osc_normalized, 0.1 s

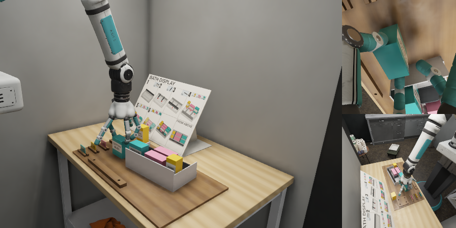R 548 11 90, 0 0 -100, 26 -96 0, 60, tips 0 -38 146, 107 -35 134, 21 29 145, -23 34 147, -107 -35 134. Base. Camera -63 -767 518, 72 62 -32, 67 -74 4

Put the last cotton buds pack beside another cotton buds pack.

[0.004, -0.013, 0.109, 0.000, 0.000, 0.000, 0.43, 0.000, 0.000, 0.000, -0.010, 0.003, 0.005, 0.000, 0.000, 0.000, 0.005, -0.007, 0.000, 0.011, 0.003, 0.008, 0.000, 0.000, 0.000]
